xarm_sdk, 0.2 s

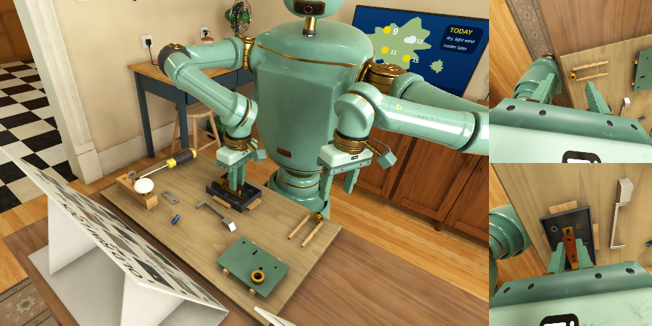R 444 29 60, 0 0 -100, 100 0 0, 21. L 382 276 127, 0 0 -100, 89 -45 0, 60. Base. Camera 938 426 551, -66 -50 -56, -62 78 4
right.set_servo_cartesian([444.0, 29.0, 59.6, -179.9, -0.2, 89.8])
right.set_gripper_position(164)
left.set_servo_cartesian([382.1, 275.5, 127.3, -179.9, 0.0, 63.0])
left.set_gripper_position(460)
base.move(0.0, 0.0, 0.0)

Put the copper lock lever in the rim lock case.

right.set_servo_cartesian([444.3, 28.7, 58.0, -179.9, -0.2, 89.8])
right.set_gripper_position(0)
left.set_servo_cartesian([382.1, 275.4, 127.4, -179.9, 0.0, 63.0])
base.move(-0.2, 0.0, 0.0)
